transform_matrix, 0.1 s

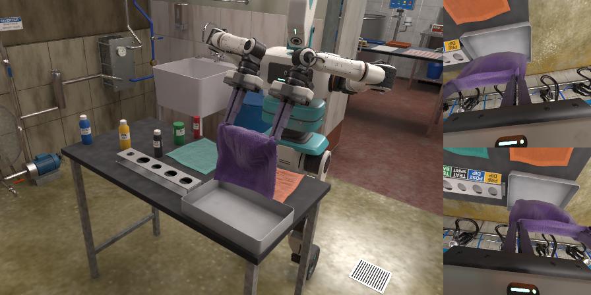R 614 -23 322, 49 -6 -87, 13 99 0, 6. L 639 161 323, 49 -7 -87, 14 99 0, 5. Base. Camera 1604 547 791, -77 -46 -45, -53 85 3
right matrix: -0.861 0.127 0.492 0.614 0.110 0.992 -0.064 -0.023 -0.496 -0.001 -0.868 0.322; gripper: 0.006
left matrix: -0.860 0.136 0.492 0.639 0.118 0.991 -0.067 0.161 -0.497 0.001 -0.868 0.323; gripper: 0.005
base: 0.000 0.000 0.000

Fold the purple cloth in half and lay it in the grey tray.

right matrix: -0.859 0.128 0.496 0.621 0.110 0.992 -0.064 -0.015 -0.501 -0.001 -0.866 0.317; gripper: 0.007
left matrix: -0.859 0.135 0.495 0.645 0.120 0.991 -0.063 0.170 -0.499 0.006 -0.867 0.318
